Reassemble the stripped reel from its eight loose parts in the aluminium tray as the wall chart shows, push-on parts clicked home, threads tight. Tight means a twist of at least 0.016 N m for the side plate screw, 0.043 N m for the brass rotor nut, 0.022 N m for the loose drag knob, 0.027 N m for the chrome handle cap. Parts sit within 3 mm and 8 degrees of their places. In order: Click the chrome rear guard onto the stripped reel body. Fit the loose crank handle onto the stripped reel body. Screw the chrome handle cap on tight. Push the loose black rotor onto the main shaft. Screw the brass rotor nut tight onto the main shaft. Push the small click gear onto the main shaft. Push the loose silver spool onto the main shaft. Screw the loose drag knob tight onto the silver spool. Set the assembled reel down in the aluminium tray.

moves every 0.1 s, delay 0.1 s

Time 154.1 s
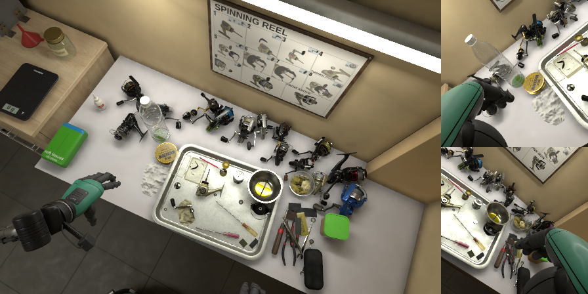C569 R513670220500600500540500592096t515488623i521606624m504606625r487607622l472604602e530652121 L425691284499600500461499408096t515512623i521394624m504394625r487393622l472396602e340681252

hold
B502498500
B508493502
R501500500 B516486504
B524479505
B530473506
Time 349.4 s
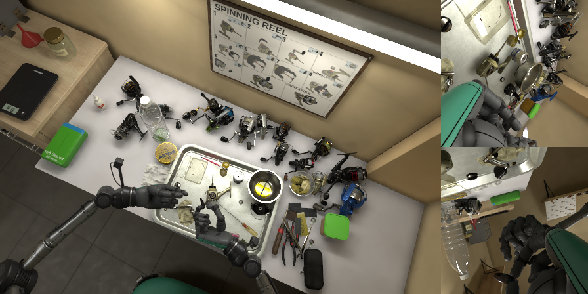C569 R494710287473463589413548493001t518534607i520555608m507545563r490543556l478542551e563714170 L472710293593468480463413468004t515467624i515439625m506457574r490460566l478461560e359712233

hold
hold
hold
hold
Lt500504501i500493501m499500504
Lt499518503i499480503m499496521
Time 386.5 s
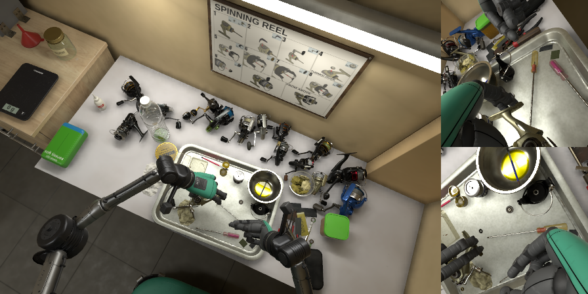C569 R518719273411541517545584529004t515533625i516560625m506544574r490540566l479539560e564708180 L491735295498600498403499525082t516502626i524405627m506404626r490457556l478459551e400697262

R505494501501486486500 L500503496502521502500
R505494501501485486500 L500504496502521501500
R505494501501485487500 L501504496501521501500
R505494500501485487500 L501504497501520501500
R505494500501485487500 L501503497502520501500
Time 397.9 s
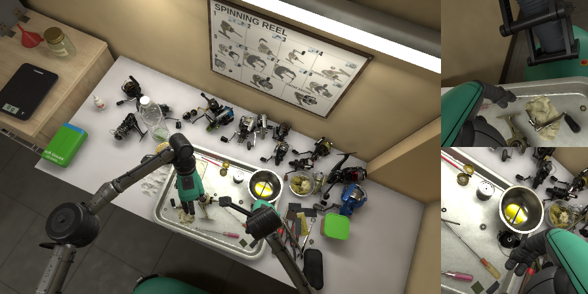C569 R528712272479591465546541579027t515525624i524568625m506568625r490540566l479539560e565685199 L473727298495600507474492596096t515511624i524396625m506395625r490460565l478461559e408678268

R463504512499512499500e484489523 L466484515497482497500
R459505513499513499500e481489525 L466484515497482497500
R460505514500513500500e478492525 L468484515498482497500
R461505514500513500500e477490524 L468484514498482498500
R461505513500513500500e475490524 L469487512498481498500
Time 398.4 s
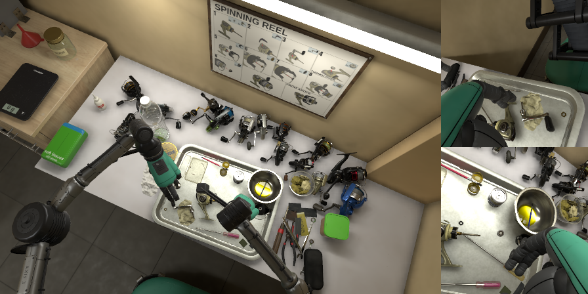C569 R510715278473591469561541567027t515525624i524568625m506568625r490540566l479539560e555680211 L456719306498600502444497583096t515511623i524396625m506395625r490460566l478461559e390676267

R460505513500513499500e472491524 L470493507499481499500
R460505513500513500500e471490522 L471499504499481500500
R460504514500513500500e469488521 L472500504500482500500
R461504514500513500500e467485520 L473500504500482500500
R461505513500513499500e464490518 L473500503500482500500
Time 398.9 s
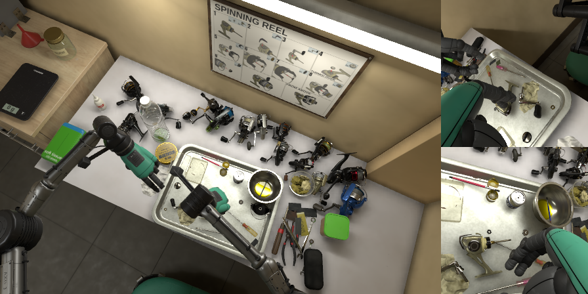C569 R489717285467591474575542551027t515525624i524568625m506568625r490540566l479539560e540674222 L442717309499600500420499561096t515511623i524396625m506395625r490460566l478461559e374677261

R461504514501513499500e461494516 L472499503500481500500
R460505513501513500500e458497515 L472499503500481500500
R462507512500513500500e459491512 L472499503500481500500
R466509511500513500500e461487509 L473499504500482499500
R475513509501510500500e469491506 L473500504500482499500
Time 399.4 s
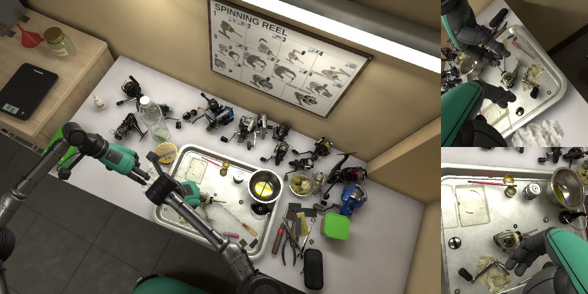C569 R470721292463591481585541532027t515525624i524568625m506568625r490540566l479539560e520669229 L428717311499600500405499531096t515511623i524396625m506395625r490460566l478461559e359676253

R483519506501505500500 L473500504500482500500
R492524503 L479500502500486500500
R497528501 L490500501500493500500
R500530501
R501531500
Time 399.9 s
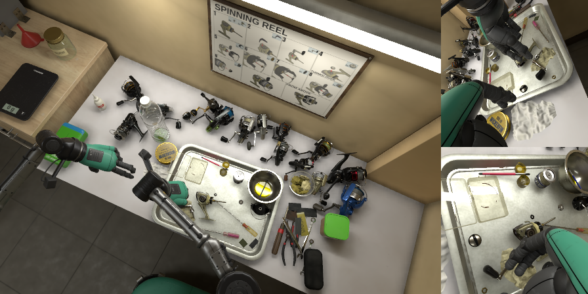C569 R463732295462591484587541527027t515525624i524568625m506568625r490540566l479539560e513674230 L418717312499600500400499510096t515511623i524396625m506395625r490460566l478461559e353674247

R500524500 L500499500
hold
hold
hold
hold
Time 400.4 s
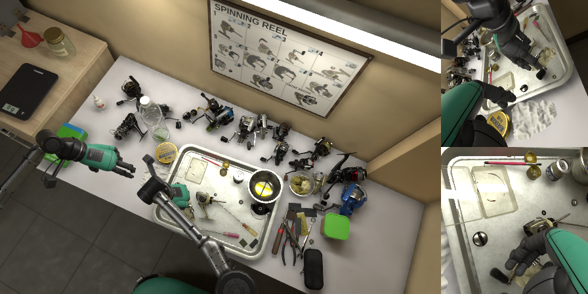C569 R463740295462591485587541527027t515525624i524568625m506568625r490540566l479539560e512677229 L418717312499600500401499510096t515511623i524396625m506395625r490460566l478461559e353674247

R500506499501499497500t500501500
R500513499502499495500t501507498i500497499m500497499r500500499l500500499
R499517498502499493500t500502500i500498500m500498500r499500500l501500500
R499516499502499493500t500507498i500497499m500497499r500500499l500500499
R499514499t501514496i499494499m500494498r500500497l501501498
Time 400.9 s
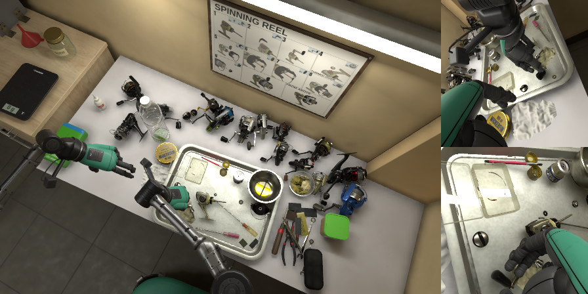C569 R463746294470594486590533529021t515529624i524566625m506566625r490540566l479539559e509679229 L418717312499600500401499510096t515511623i524396625m506395625r490460566l478461559e353674247

R500512500t500498501i500501501m500501501r501500500l500501500e497510499
R501511500501500500500m500502501r500500501l500500501e500511498
R500510500e499511498
R500505500
hold
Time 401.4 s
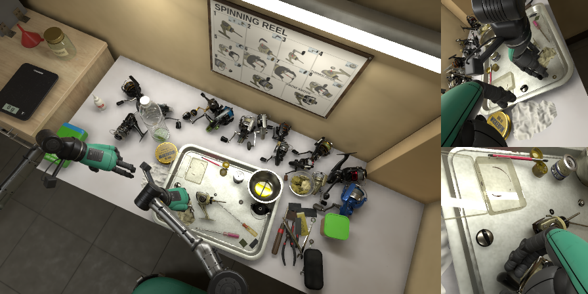C569 R463751295471595487590531530023t515528625i523565625m506566625r490540566l478539560e508683228 L418717312499600500401499510096t515511623i524396625m506395625r490460566l478461559e353674247

hold
hold
Rt500506500i500495500m500496500
hold
Rt500506500i500495500m500496500
Rt500505500i500495500m500496500
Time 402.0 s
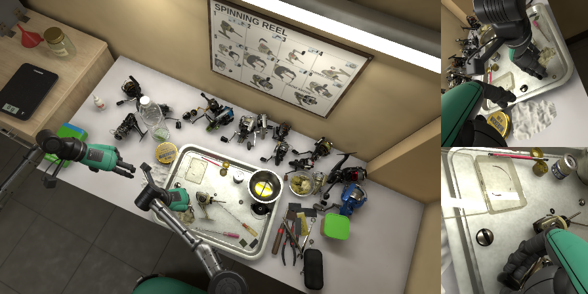C569 R463751294471595487590531530014t515533625i523561625m506562625r490540566l478539560e508683228 L418717312499600500401499510096t515511623i524396625m506395625r490460566l478461559e353674247

Rt500500499i501500500m500496500
Rt500500499m500496500
Ri500501499m500495500
Rt500504499i499497499m500499499
Rt501514496i498493498m500495497r500500498l501500498
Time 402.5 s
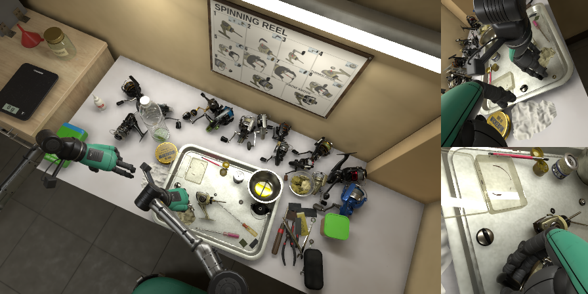C569 R463751294471595487590531530011t515532624i524560625m506558625r490540566l478539560e508683228 L418717312499600500401499510096t515511623i524396625m506395625r490460566l478461559e353674247

Rt502523492i498488496m499492495r500500497
Rt503525490i498487496m499490495l501500497
R500499500r500500497
Rr500500497l501500497
hold
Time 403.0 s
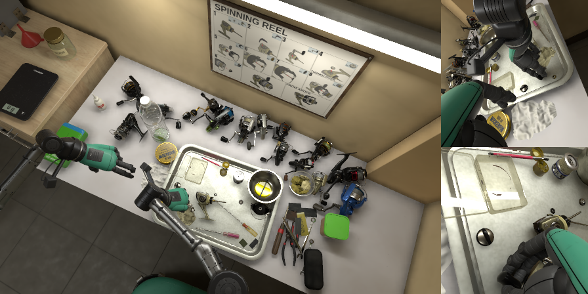C569 R463751294471595487590531530007t515536624i524559626m506558624r490540562l479539556e508683228 L418717312499600500401499510096t515511623i524396625m506395625r490460566l478461559e353674247

Rr500500497l500500498
Rl500500498
hold
R500499500r500501498l500501498
hold
hold
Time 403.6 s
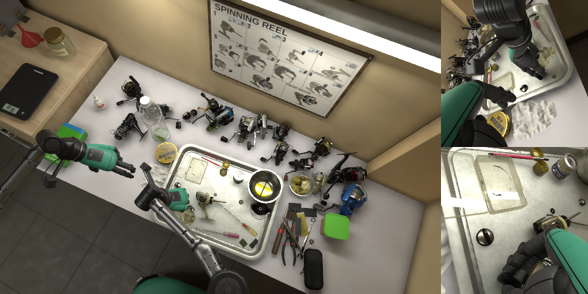C569 R463751295471595487590531530007t515536624i524559626m506558624r490540558l479540553e508683228 L418717312499600500401499510096t515511623i524396625m506395625r490460566l478461559e353674247

Rr500501499l500501499
R500498500
R501493500
R502486500r499501499l500501499
R505482501
R507481501
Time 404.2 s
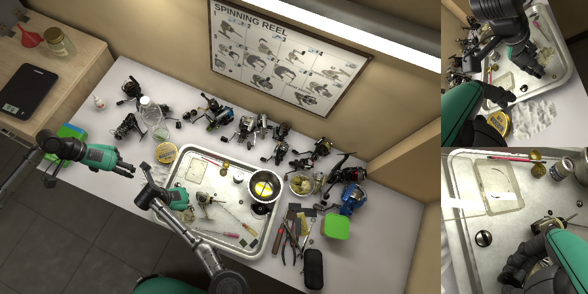C569 R464747295471595487590531530007t515536624i524559626m506558624r490542556l478542551e510681229 L418717312499600500401499510096t515511623i524396625m506395625r490460566l478461559e353674247

R507485502
R507488502
R507491502
R508491502
R509488502
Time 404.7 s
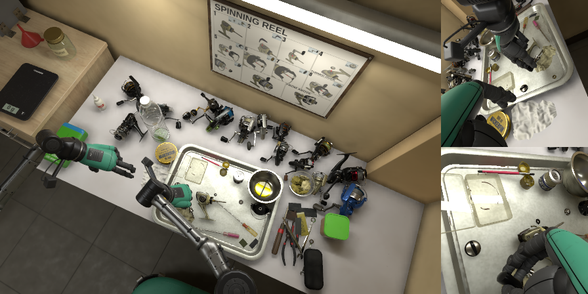C569 R468741296471595487590531530007t515536624i524559626m506558624r490542556l478542551e513679229 L418717312499600500401499510096t515511623i524396625m506395625r490460566l478461559e353674247

R510483503
R507478502
R503476500
R501474499e502485502
R500475500499500499500e499482501
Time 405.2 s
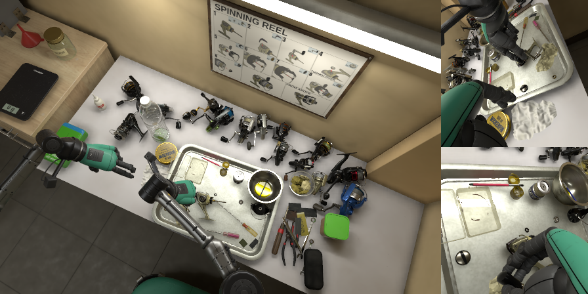C569 R471731297471595487590531530007t515536624i524559626m506558624r490542556l478542551e516674229 L418717312499600500401499510096t515511623i524396625m506395625r490460566l478461559e353674247

R500484500e499487500
R500494499
hold
hold
hold
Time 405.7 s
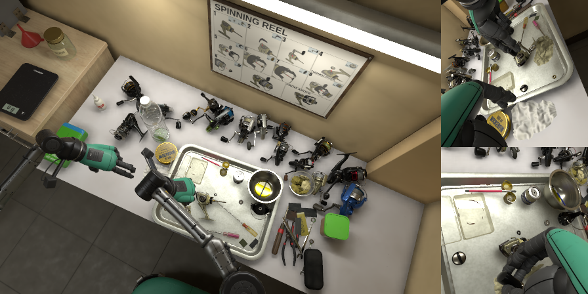C569 R471726297472595486590531530007t515536624i524559626m506558624r490542556l478542551e515671230 L418717312499600500401499510096t515511623i524396625m506395625r490460566l478461559e353674247

hold
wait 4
Li499500500m500506500
Lt500501500i496499500m498526495
Li493499499m498550476
Lt500501500i493499499m500551455
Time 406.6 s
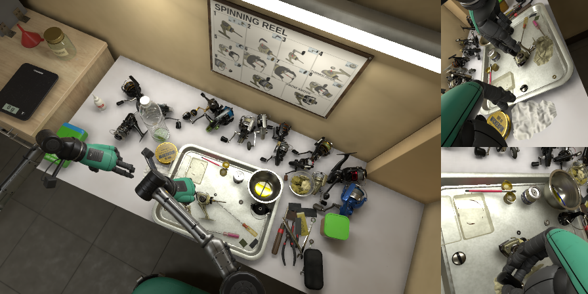C569 R471726297472595486590531530007t515536624i524559626m506558624r490542556l478542551e515671230 L418717312499600500401499510092t515511623i521396625m505413623r490460566l478461559e353674247

Li495498499m502531460
Lm502511477
Lm500502493
Lm500501495
R501499500501499501500 Lt500493501i500503501
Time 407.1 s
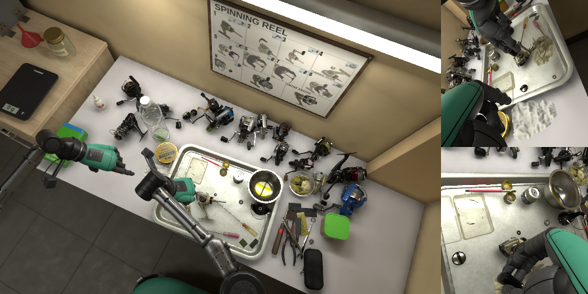C569 R471726297472595486590531530007t515536624i524559626m506558624r490542556l478542551e515671230 L418717312499600500401499510071t515512623i515395624m506456578r490460566l478461559e353674247

R507496498503495505500 Lt500488501i500508501
R514492496505489508500 Lt500486500i500511501m500500499
R518490494507486511500 Lt500488495i500512499
R518490494507485512500 Lt500488489i500513491
R518490494507486512500 Lt500488484i500514484
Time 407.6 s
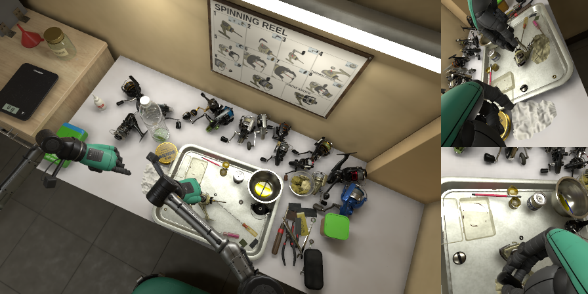C569 R476723295463592490581538545007t515536624i524559626m506558624r490542556l478542551e533672225 L419717312499600500401499510047t516494622i515409624m506456575r490460566l478461559e353674247

R517489494507486511500 Lt501490487i501511485
R517490494507485511500 Lt500495493i501508491
R517490495508486511500e535505478 Lt500497497i501503497
R516492495509491512500 Lt500497499i500500499
R513495493510496513500 Lt500494499i500501499m500500499r500500499l501500499
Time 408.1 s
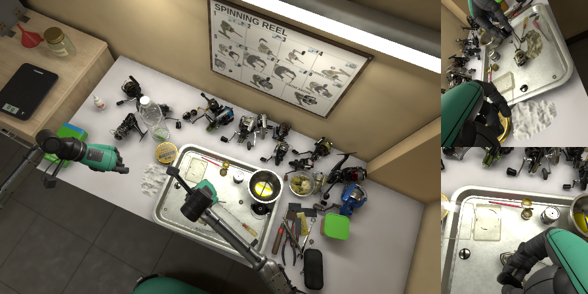C569 R484717293448585491559543568007t515536623i524559626m506558624r490542556l478542551e552675215 L418717312499600500401499510027t516482607i516425608m506456575r490460566l478461559e353674247

R512498493511499513500 Lt500499500i500501500r499500500l501500500
R511498493512500513500 L501500499t500498499i500504499r500500499
R511497494512500514500 L509501498500498500500t500501500i500502500r500500501l500500501
R511497494512500514500 L518503496500497500500t501497500i501505500m500500501
R512497494512500513500 L523503494500496500500
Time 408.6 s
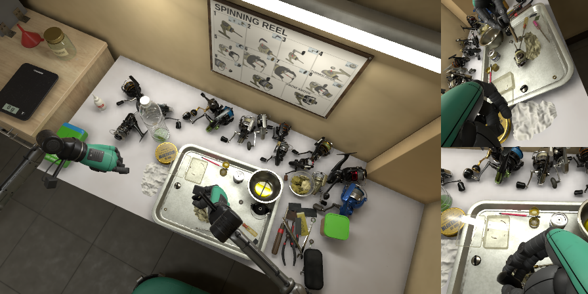C569 R489715291431572507549540577007t515536623i524559626m506558624r490542556l478542551e564683200 L421717312499600500400499508022t516479606i517427607m506456574r490460566l479461559e353675248

R512498494512500513500 L523503494500496500500i501504500
R511498494512500514500 L523503494500496500500t500497500i500504500
R510499494511500514500e513509471 L523504494500497500500t500497500i500504500
R509501495511500513500 L523504494500497500500t500497500i500504501
R507503496511500512500 L523503495500496500500t500497500i500504500
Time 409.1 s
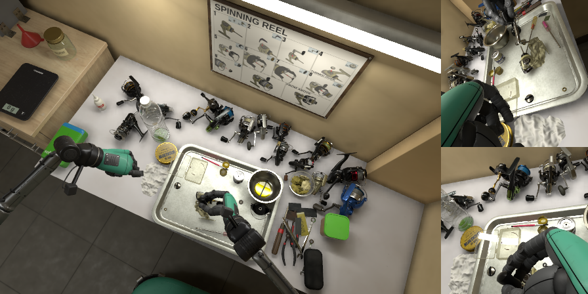C569 R495714288417552520541533585007t515536623i524559626m506558624r490542556l478542551e572688186 L432719309499600500400499502014t517474606i517434607m506456575r490460567l479461560e356676250

R506505496511500512500 L524503495500496499500t501497500i501505500
R505504496511500512500 L523503494500496500500t501497500i501505500
R505504496510500512500 L523503494500496500500t501497500i501505500
R505505497510500512500 L523503494500496500500t500497500i500505500
R505506497510500512500 L523503495500496499500t500497500i500505500
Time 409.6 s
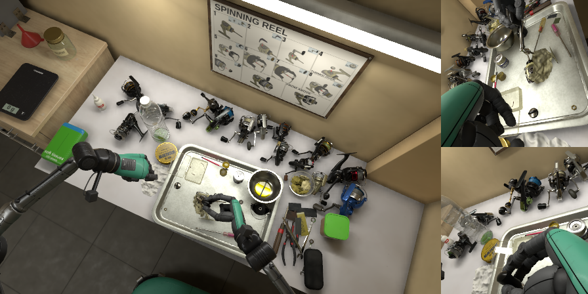C569 R497715287409530528535524590007t515536623i524559626m506558624r490542556l478542551e573694177 L444721306499600499400499495006t518470606i519440608m506456575r490460567l479461560e360678253

R505506497511500512500e501503492 L523504494500497500500t499497500i500505500
R504506498510500509500e495516491 L521503495500497500500t500496500i501505500
R502506499509501507500e486536487 L519503495500497500500t500496500i501505500
R498507498509500507500e474554482 L519502495501497499500t500496500
R498507498510500507500e464560480 L520503495501497500500t500497500
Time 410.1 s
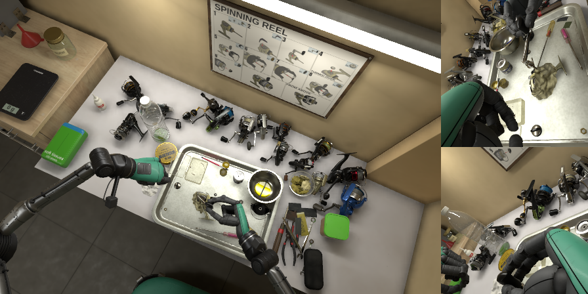C569 R499718286406511531532514594007t515536623i524559626m506558624r490542556l478542551e568706171 L455723304499600499401499489000t518464607i519447608m506456575r490460567l479461560e364679256

R501507498509500506500e462552482 L522502495500496500500t500497500
R502508498507501503500e472533488 L523503494500496500500t500496500
R501508499505501500500e484517494 L519502495500497500500t500495500
R499507499504500498500e490510497 L510501497t500498498i500503498r500500499
R498506499502500498500e492507498 Lt501494496i501507496m500500497r500500497l500500497
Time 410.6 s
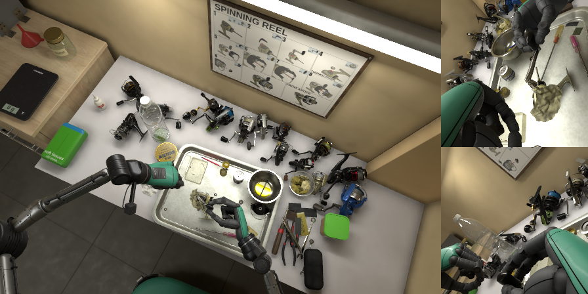C569 R499722285405502532532504595007t515536623i524559626m506558624r490542556l478542551e556722165 L465724301499600499401499484000t517460607i519448609m506456575r490460567l479461560e369680259

Re496504499 L500500500t500498498i500504498l501500497
Lm500500497r500500497
Lm500500497r500500497l500500498
Lt501498499i501502499m500500497l500500498
Lm500500497r500499498l500499498
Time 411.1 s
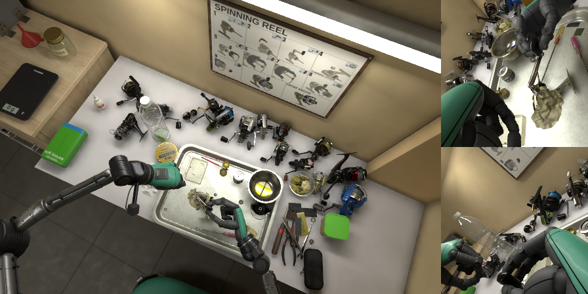C569 R499723285405503532532502595007t515536623i524559626m506558624r490542556l478542551e555723165 L465724301499600499401499484000t517460606i519449608m506456570r490460562l479461556e369680259

R499497500t504529487i497484493m500486493r500501500 L498500499500498499500t501499499
R495491500t505532484i497482492m500485492 L493503498500493499500i500501499
R491484500 L487506496500488500500
R489483499t505533484 L484507495500485500500t500498499
R488485498m496484492 L485507495500485500500
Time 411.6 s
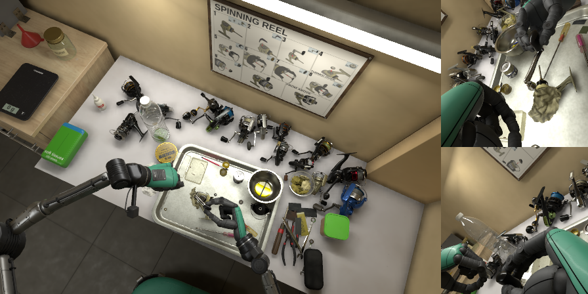C569 R496719285405503532532502595007t515536623i525558625m509558624r490543556l478542551e559719167 L462726300499600499404499473000t518461606i520449608m506456568r490459561l479460555e364680256

R485490495 L485507495500485500500
R483493493 L485507495500485500500
R481496491 L485507495500485500500
R481499490 L485508495500485500500i500502499
R483501489 L485508495500485500500
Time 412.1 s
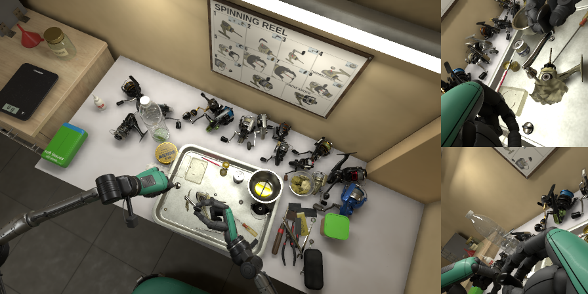C569 R488715282405503532532502595007t514536624i525558625m505558625r490543556l478542551e566710171 L454730298500600499414500449000t518461606i520449608m506456568r490459561l479460555e356679250

R487503490 L487506496500487500500
R492506492 L492503497
R495510493500499500500t507533483 L497501499500497501500
R498512494
R501513496 L501500500500500500500
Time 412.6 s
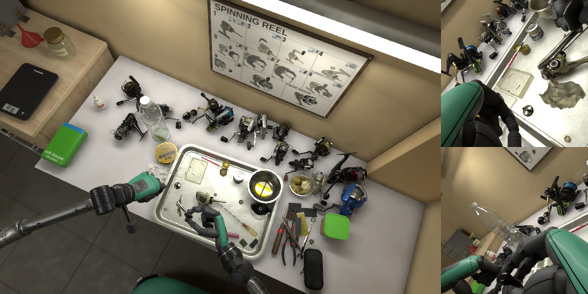C569 R483718278405503531532502595007t514536624i525558625m505558625r490543556l478542551e565711169 L450732296500600499423499436000t517461606i519449608m506456568r490459561l479460555e354679248

R506513496
R510515495
R512516495501501500500
R512515496 L500499500
R510513496
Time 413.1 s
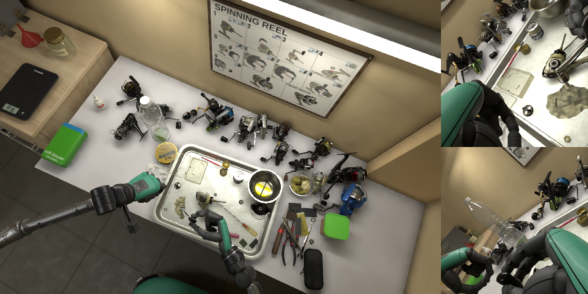C569 R487726275405503532532502595007t515536623i525558625m505558625r490543556l478542551e552726158 L450732296500600499423499437000t517461606i519449608m506456568r490459561l479460555e354679248

R510511496
R509510496
R508508496
R505505498
hold
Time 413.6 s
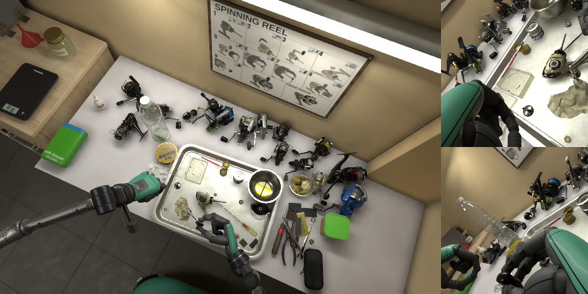C569 R492732273405503532532502595007t515536623i525558625m505558625r490543556l478542551e547729153 L450732296500600499423499437000t517461606i519449608m506456568r490459561l479460555e354679248

R500500500
hold
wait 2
L511510494497497498500
L521520489494494495500
L528526485493492493500
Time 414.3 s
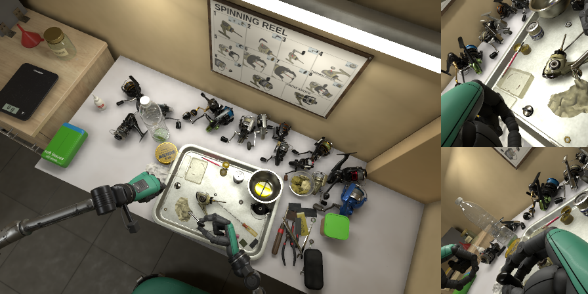C569 R492732273405503532532502595007t515536623i525558625m505558625r490543556l478542551e547729153 L453734295502600497424499435000t517461606i519449608m506456568r490459561l479460555e356681249

L527525486493491493500e513513507
L526525486493491493500e513513507
L523524488494492493500
L519524490496495495500
Rt508533484i495482492m500484491 L515521493
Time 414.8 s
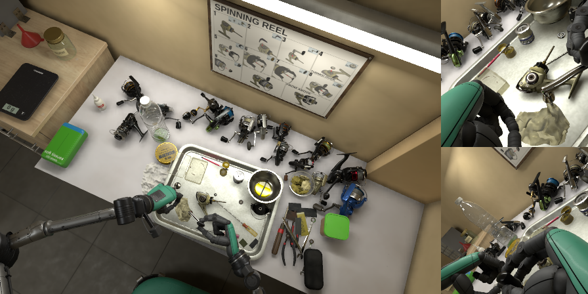C569 R492732273405503532532502595007t515536623i525558625m505558625r490543556l478542551e547729153 L466747288514598486434499425000t517461606i519449608m506456568r490459561l479460555e362688252

L512520494
L509519496
L505515498
L502511499
L500508500t501492495i502508494
